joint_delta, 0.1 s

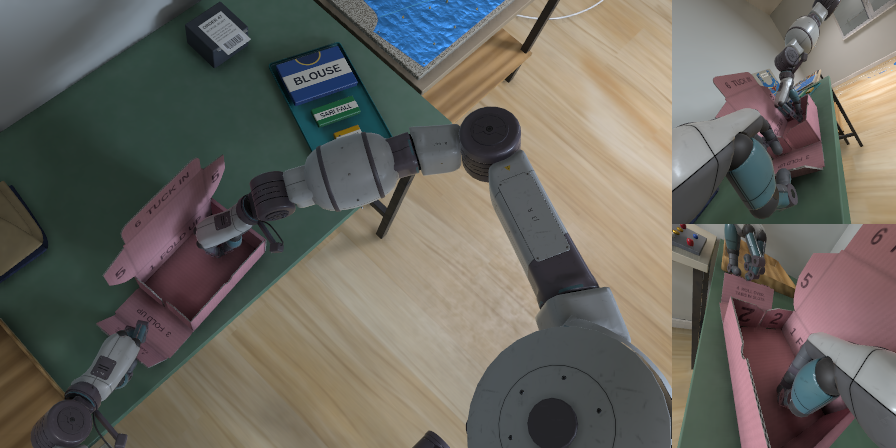R joints 108 35 -104 91 77 -35 8, 774 -13 23, 0 1 -100, 60 80 1, 0, tips 19 50 152, 25 62 154, 9 56 79. L joints 69 63 -56 95 122 -42 -65, 713 267 63, 17 -36 -92, -39 83 -40, 15, tips 25 -35 130, 25 -87 135, 8 -54 93. Torso joints 451. Base. Camera 312 320 1509, 20 -35 -91, -71 -70 11

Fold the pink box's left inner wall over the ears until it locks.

R490495495488503505490500t506528488i505474486m500500500 L500492498494497503499508t499508507i500500500m500500500 T499
